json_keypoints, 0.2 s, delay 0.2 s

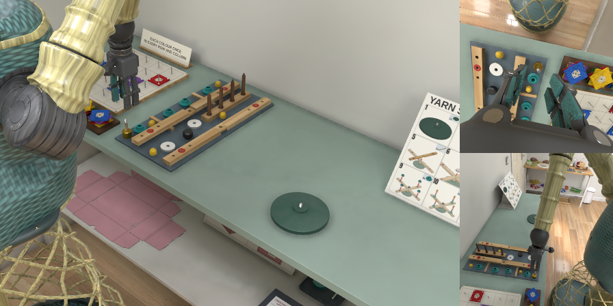R 446 188 153, -1 0 -100, -15 99 0, 46. Base. Camera -237 -1224 1109, 49 63 -60, 80 -60 2
{"arm": {"points": [446.9, 188.2, 273.1, 451.0, 155.1, 153.2, 441.1, 220.4, 153.0]}, "base": [0.0, 0.0, 0.000]}

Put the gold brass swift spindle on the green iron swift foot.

{"arm": {"points": [444.6, 193.7, 229.2, 448.9, 160.5, 109.3, 438.3, 225.7, 109.1]}}
